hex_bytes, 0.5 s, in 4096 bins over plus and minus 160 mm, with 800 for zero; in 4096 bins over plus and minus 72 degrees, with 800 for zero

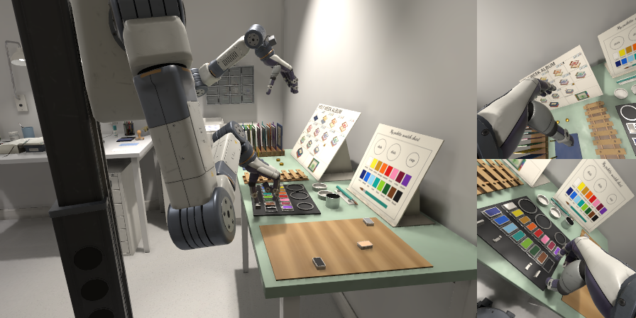R 71 346 772, 0 100 -1, 98 0 19, 25, tips 15 19 124, 15 75 126, 7 44 74, -10 40 66, -21 39 60. L 168 49 1106, 0 100 0, -94 0 -34, 96, tips 15 12 123, 21 -106 124, 4 -106 125, -13 -107 122, -28 -104 102. Base. Camera 398, -1 28 96, 100 3 0

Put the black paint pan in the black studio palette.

4C38697FF8007FF5C5BC2800800800800800800800800800800800800800800800800800800800800800000800800800800800800800800800800800800800800800800800800
